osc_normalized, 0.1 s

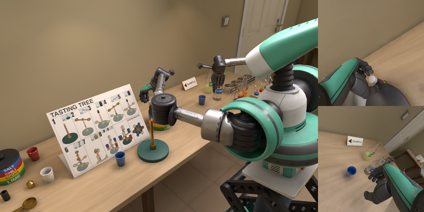R 519 -264 950, -1 -1 -100, 57 -82 0, 37, tips 15 21 125, 21 73 126, 4 73 126, -12 74 122, -27 75 109. L 698 82 924, 0 0 -100, -99 -14 0, 38, tips 17 -20 124, 21 -73 126, 4 -73 125, -12 -71 121, -28 -72 110. Base. Camera -205 772 1556, 66 -55 -51, -65 -76 -3

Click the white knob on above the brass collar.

[0.000, 0.000, 0.000, 0.000, 0.000, 0.000, 0.23, 0.000, 0.000, 0.000, 0.000, 0.000, 0.000, 0.000, 0.000, 0.000, 0.000, 0.000, 0.000, 0.000, 0.000, 0.000, 0.004, 0.002, 0.056, 0.000, 0.000, 0.000, 0.20, -0.008, -0.005, -0.003, 0.000, 0.000, 0.000, 0.000, 0.000, 0.000, 0.000, 0.000, 0.000, 0.000, 0.000, 0.000, 0.000, 0.000, 0.000]
